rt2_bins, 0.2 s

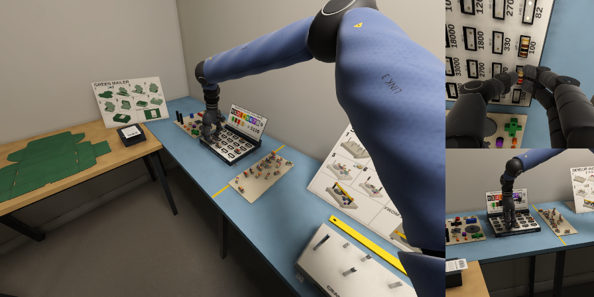R 822 181 57, -4 2 -100, -81 59 4, 4, tips 0 -13 176, 15 14 177, -15 12 178. Camera 142 12 541, 77 13 -62, 16 -99 0

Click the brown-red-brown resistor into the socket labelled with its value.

0 128 128 121 128 128 128 255 128 128 128 128 128 128 128 128 128
